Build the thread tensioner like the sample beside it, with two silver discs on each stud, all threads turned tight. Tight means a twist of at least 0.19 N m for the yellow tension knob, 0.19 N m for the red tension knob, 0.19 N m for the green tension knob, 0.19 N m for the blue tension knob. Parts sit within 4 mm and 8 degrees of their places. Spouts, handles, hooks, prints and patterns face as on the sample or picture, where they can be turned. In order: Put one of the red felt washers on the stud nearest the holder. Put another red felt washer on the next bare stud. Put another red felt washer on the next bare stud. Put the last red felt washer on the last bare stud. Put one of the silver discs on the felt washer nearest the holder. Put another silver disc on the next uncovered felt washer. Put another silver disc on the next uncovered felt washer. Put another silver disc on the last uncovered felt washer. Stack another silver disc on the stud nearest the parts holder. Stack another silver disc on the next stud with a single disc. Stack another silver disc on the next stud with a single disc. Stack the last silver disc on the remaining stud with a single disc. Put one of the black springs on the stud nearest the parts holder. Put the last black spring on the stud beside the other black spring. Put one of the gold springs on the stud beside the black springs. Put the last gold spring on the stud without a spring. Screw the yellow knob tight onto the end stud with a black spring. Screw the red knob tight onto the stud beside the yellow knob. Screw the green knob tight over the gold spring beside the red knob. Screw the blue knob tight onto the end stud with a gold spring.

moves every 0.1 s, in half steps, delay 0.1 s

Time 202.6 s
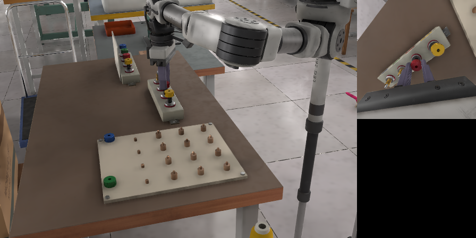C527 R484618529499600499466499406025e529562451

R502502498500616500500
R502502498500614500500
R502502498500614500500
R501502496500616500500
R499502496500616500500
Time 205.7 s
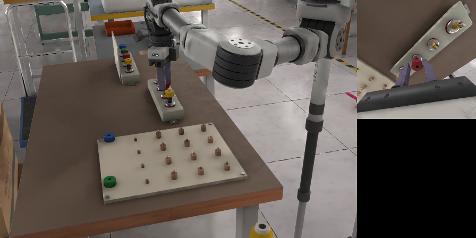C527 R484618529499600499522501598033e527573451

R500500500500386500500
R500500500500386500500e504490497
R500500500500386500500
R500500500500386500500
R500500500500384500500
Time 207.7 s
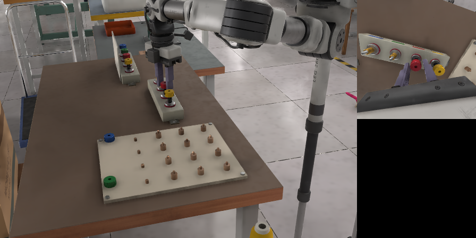C527 R484618529499600499573500432033e531551453

R500502500500386500500e505482505
R500500500498394500500
R500500500500432500500
R500498500500474500500
R500500500
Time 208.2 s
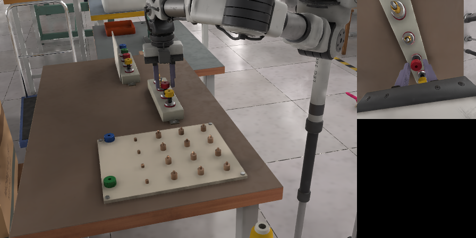C527 R484618529499600499599501516033e532547454

R500500500500500500483
hold
hold
hold
hold
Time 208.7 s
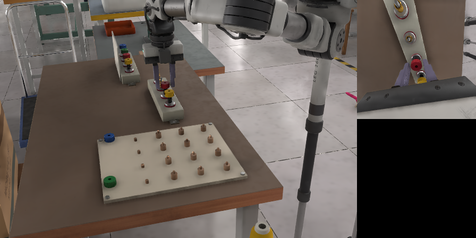C527 R484618529499600499598501518033e532547454

hold
R500500500500508500500
R500500500500546500500
R500500500500588500500
R500500500500610500500e490538489
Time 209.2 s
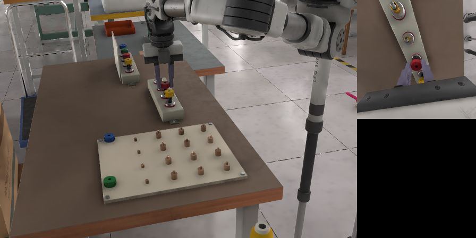C527 R484618529499600499600501505026e532548454

R500500500500614500500
R500500500500614500500
R502500500500616500500
R502500500500616500500
R502500500500614500500
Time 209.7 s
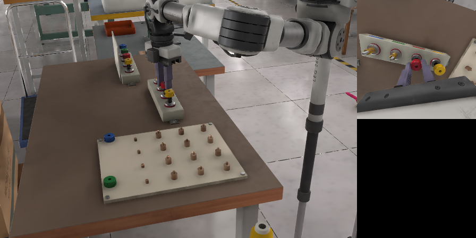C527 R483618529499600499556500417026e530557452

R502500500500614500500
R502500498500614500500
R504500497500616500500e495532497
R504500497500616500500
R502500498500614500500
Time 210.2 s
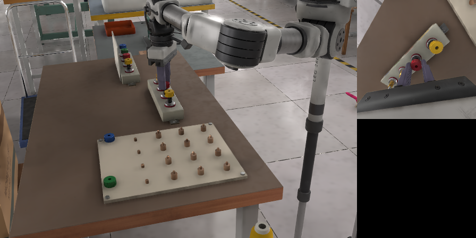C527 R483618529499600499457499410026e528564451

R501500496500614500500
R501500496500614500500
R501500496500614500500
R501500496500614500500
R501500496500616500500
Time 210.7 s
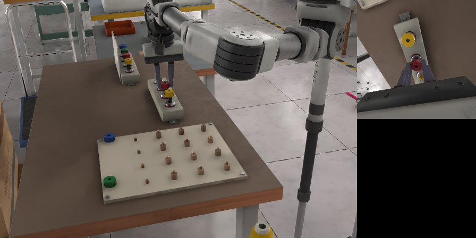C527 R484618529499600500400499492026e527570451

R499500494500616500500
R499500494500614500500
R499500494498614500500e502490500
R497500496498614500500
R497500496498614500500
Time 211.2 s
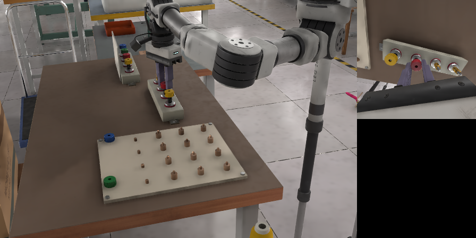C527 R484618529499600500444500583026e527573451

R497500496500614500500
R497500496500614500500
R497500496498614500500
R498500498500614500500
R498500498500606500500
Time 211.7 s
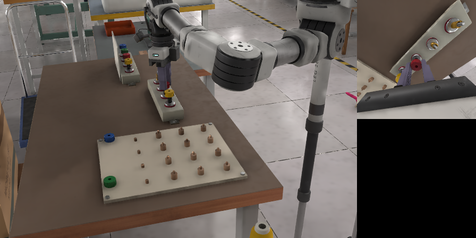C527 R484618529500600499543501590026e526575451

R498500498500568500500
R498500498500526500500
hold
hold
R498500500500500500510
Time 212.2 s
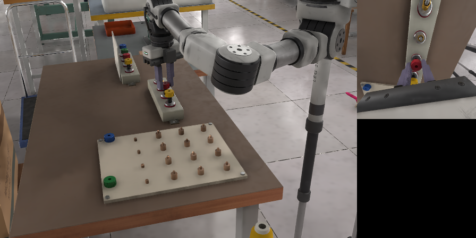C527 R484618529500600499582501557026e526577452

R498500500500500500508
hold
hold
hold
R500500500
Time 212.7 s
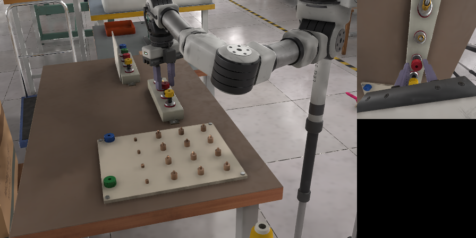C527 R484618529500600499582501557034e526577452

R500500500500490500500
R500500500500452500500
R500500500500412500500
R500500500500390500500
R500500500500386500500
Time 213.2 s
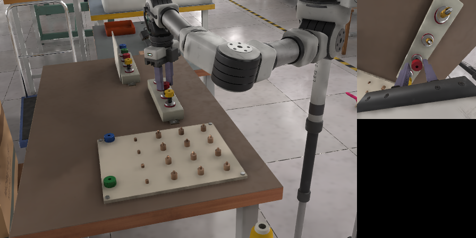C527 R484618529500600499551501586034e526575451

R500500500500386500500
R500500500500386500500
R500500500500384500500
R500500500500384500500
R500500500500386500500e504488497
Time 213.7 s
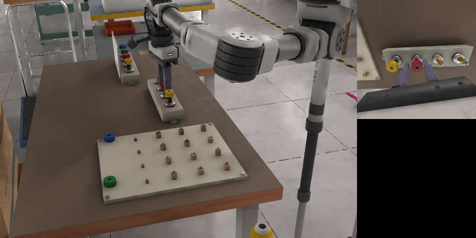C527 R484618529499600499450500587034e527570451

R502500500500386500500
R500500500500386500500
R500500500500386500500
R500500500500386500500
R500500500500386500500
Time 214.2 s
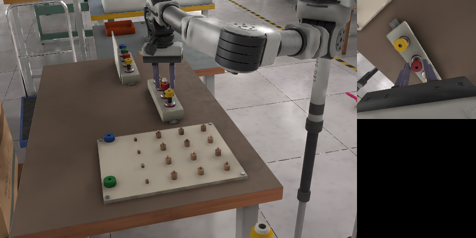C527 R484618529499600499400499501034e528565451

R500500500500384500500
R500500500500384500500
R500498500500386500500
R500500500500386500500e505480503
R500500500500386502500
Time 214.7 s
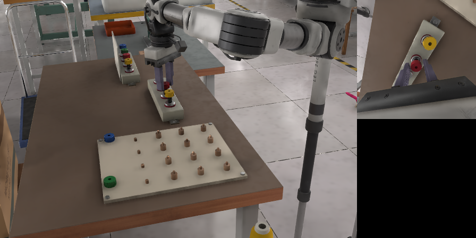C527 R484618529499600499449499414034e530558452

R500500500500386502500
R500498500500386500500
R500500500500384500500e501490504
R500500500500384500500e498504500
R500500500500386500500
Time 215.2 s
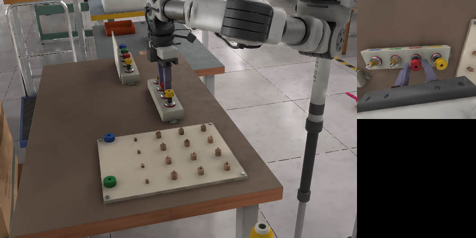C527 R484618529499600499549500413034e531552453

R500500500500386500500e500496502
R500500500500386500500e498506500
R500502500500386500500
R500500500500392500500
R500498500500432500500
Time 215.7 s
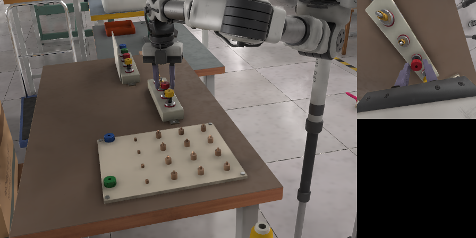C527 R484618529499600499600501497034e531551453

R500500500500474500500
Re498506498
R500500500500500500483
hold
hold
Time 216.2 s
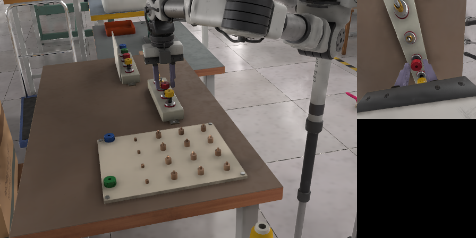C527 R484618529499600499598501518032e531549454

hold
R500500500500508500500
R500500500500546500500
R500500500500586500500
R500500500500606500500
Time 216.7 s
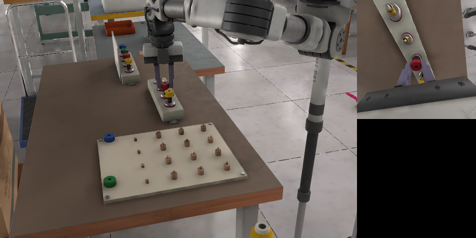C527 R484618529499600499600501496026e531550453

R500500500500610500500
R500500500500612500500
R502500500500612500500
R502500500500610500500e493534495
R502500500500610500500
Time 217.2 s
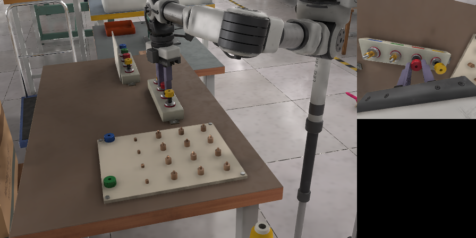C527 R483618529499600499550500414026e530557452

R502500500500612500500
R502500498500612500500
R502500498500612500500
R502500498500612500500
R502500498500610500500
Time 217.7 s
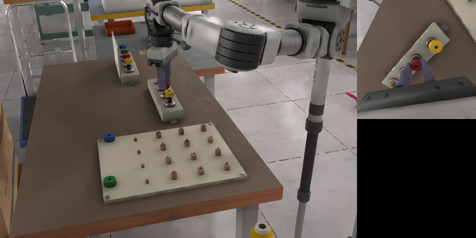C527 R483618529499600500453499412026e528564451

R502500498500610500500
R501500496500612500500
R501500496500612500500
R501500496500610500500e496524501
R501500496500610500500
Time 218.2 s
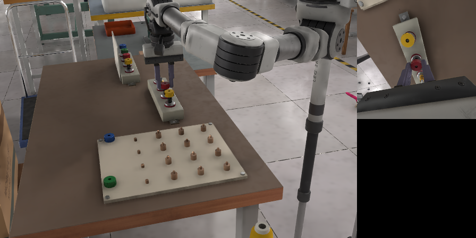C527 R484618529499600500400499493026e527570451

R499500496500612500500
R499500496500612500500
R499500496500610500500e502494500
R499500496500610500500e504478499
R497500496500610500500
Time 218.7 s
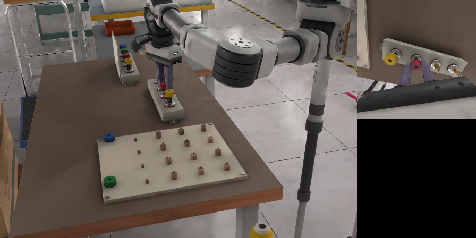C527 R484618529500600500441500581026e526573451

R497500496500610500500
R497500496500612500500
R497500496500612500500
R498500498500610500500
R498500498500606500500
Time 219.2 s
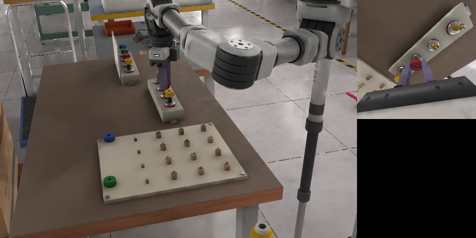C527 R484618529500600499538501593026e526574451

R498500498500586500500
R498500498500560500500
R498500498500532500500
hold
hold
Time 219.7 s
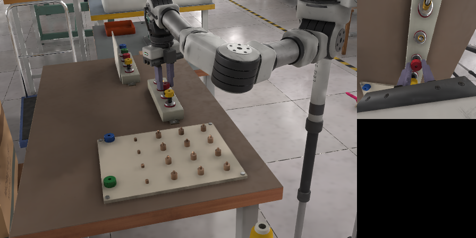C527 R484618529500600499582501557026e526576451

R498500500500500500510
R498500500500500500508
hold
hold
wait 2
R500500500500492500500
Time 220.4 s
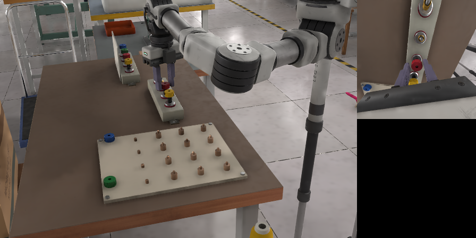C527 R484618529500600499582501557034e526576452

R500500500500452500500
R500500500500410500500
R500500500500390500500e502488500
R500500500500386500500
R500500500500386500500
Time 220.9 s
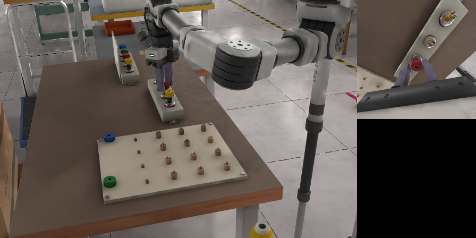C527 R484618529500600499541501591034e526574451

R502500500500394500500
R502500500500432500500
R500500498500472500500
hold
R500500500500500500483
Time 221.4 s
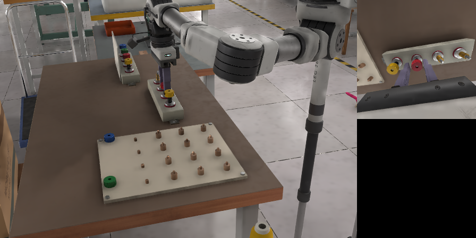C527 R484618529500600499470501596034e527571451

hold
hold
hold
R500500498500504500500
R500500498500522500500e498510500
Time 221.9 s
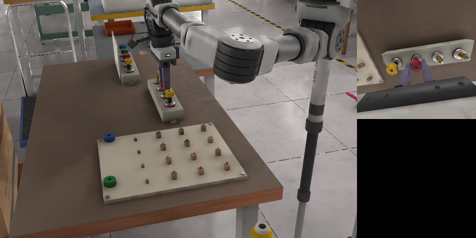C527 R484618529500600499470500596025e527571451

R500500498500540500500
R500500498500550500500
R500500498500554500500
R500500498500554500500
R500500498500552500500
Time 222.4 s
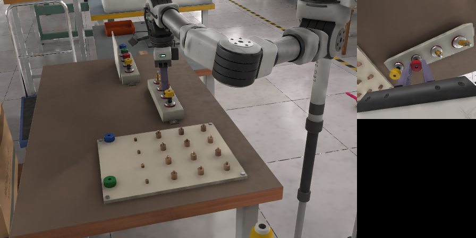C527 R484618529500600499502501600025e526573451

R500500498500534500500
R500500498500516500500
hold
hold
R500500498500504500510
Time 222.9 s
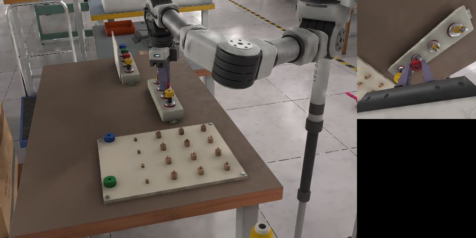C527 R484618529500600499525501597025e526574451

R500500498500504500509
hold
hold
hold
hold
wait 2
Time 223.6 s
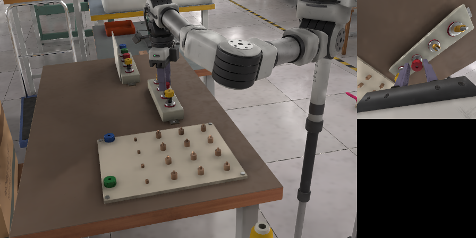C527 R484618529500600499526501596034e526574451

R500488500
R500476498e504472499
R498466486e514448496
R492462471500498500500
R484474446500486500500
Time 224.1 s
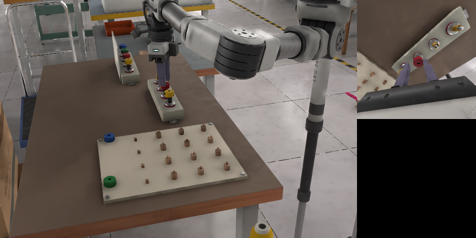C527 R483613527500600499526501596034e528568451

R477490422500472500500
R473500407500454500500
R472502401500440500500
R471504397500432500500
R471504397500432500500
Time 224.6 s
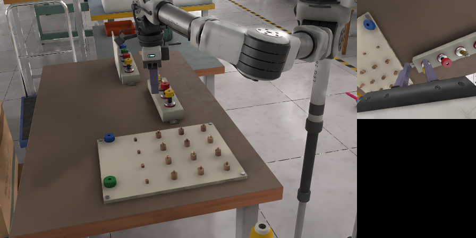C527 R477611505500600499489500599034e538566442

R471504397498432500500
R469504397498432500500
R469504397500432500500
R471504397500432500500
R471504395498432500500
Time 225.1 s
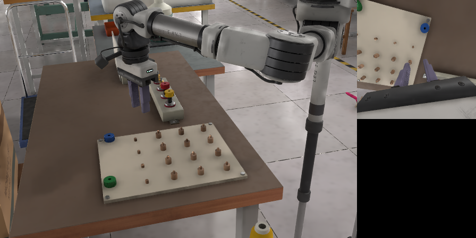C527 R470612477500600500432500574034e548566436

R469504397498432500500
R469502397500432500500
R471504397500432500500
R471504397498432502500
R470504399498434502500
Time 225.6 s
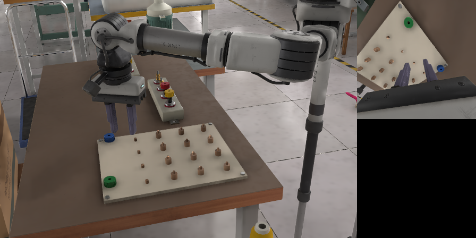C527 R462613449500600500402500520034e550565435

R473508407498434500500
R476516418498432500500
R482530444498432500500
R489542467500436500500
R496540486500448500500
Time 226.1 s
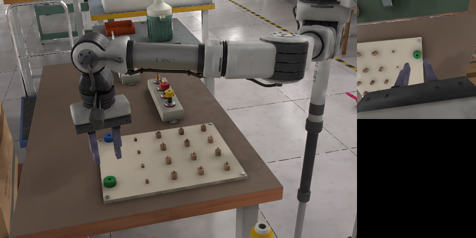C527 R457617429500600499409500459034e546567437

R497528496498462500500
R500516500498480500500
R500510502
hold
hold
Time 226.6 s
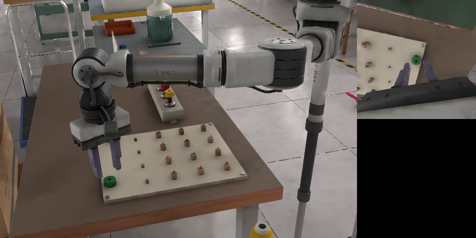C527 R457623428500600499421499439034e546569437

R500500500
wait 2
R500510500
R502520500
R502526500
R502524500
R500522500
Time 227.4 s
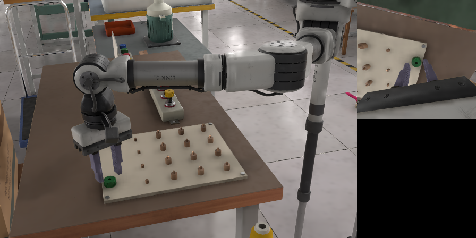C527 R457627428500600499421499439034e546571436

R500518500
R500514500
R500510500
hold
hold
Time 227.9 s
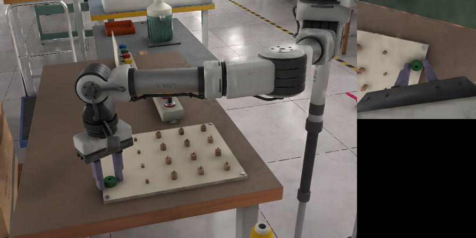C527 R457631428500600499421499439034e546573436

hold
R500500500500500502486
hold
hold
hold
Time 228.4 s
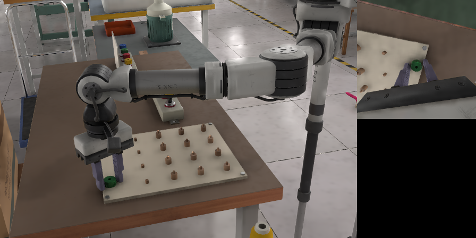C527 R457631428499600499421499439029e547574436

hold
hold
R500496500500500498493
R500490500
R500478500500500500504
R500466500
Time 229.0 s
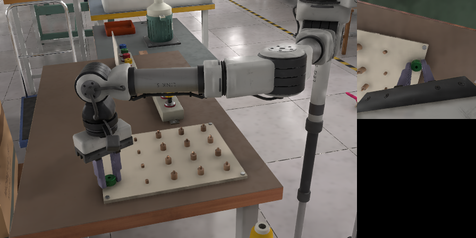C527 R457630428500600499421499439026e546573436

R500450500500494500500
R501434504500482500500
R505430523500468500500
R512438555500456500500
R518458582502446500500
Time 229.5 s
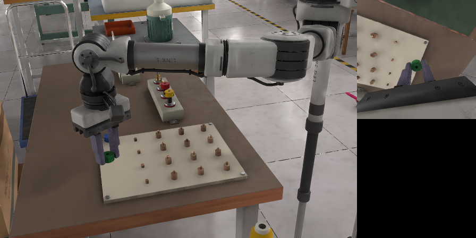C527 R457615431499600499432499427026e547566437

R522480596502442500500
R523494604500442500500e510490497
R523498606500442500500
R523500606502442500500
R523500604502442500500
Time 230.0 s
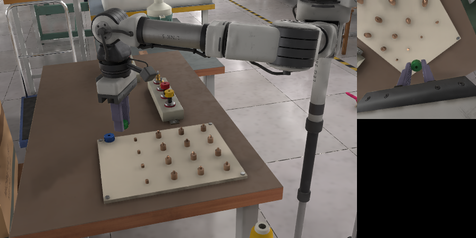C527 R463611458499600498478498403026e550560436

R523498606502442500500
R523498606502442500500
R523498606500442498500
R523498604500442498500
R523498604500442500500
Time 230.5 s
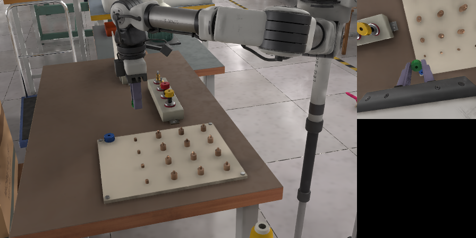C527 R468610486499600498530499404026e547555440

R523498604502442500500
R521498606502442500500e459502528
R521498606500442500500e454508531
R523500604500442500500e453498539
R523498604500442500500e450504543
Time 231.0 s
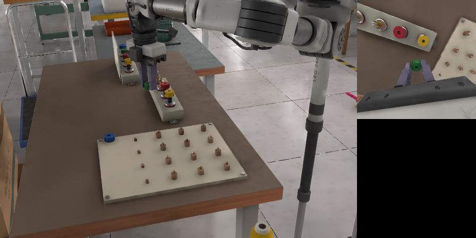C527 R474610513499600499574500432026e537551448

R522498602500442500500e452504545
R519498592500442500500e458490548
R517500580500442500500
R515504567502442500500
R511510549502448500500
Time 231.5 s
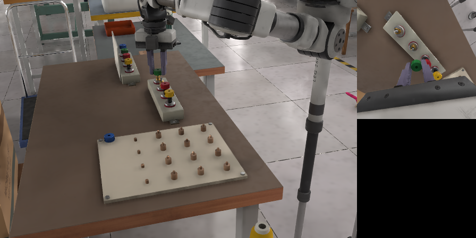C527 R479610538499600498598500479026e526549460

R506514529500460500500
R502514516500476500500
R501510506
R500506502
hold
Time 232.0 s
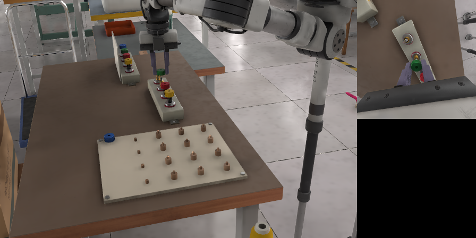C527 R480613544499600499600501503026e523546465

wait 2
R500502500500498500500
R500506500
R500510500500498500500
R500512500500496500500
R500512500500494500500
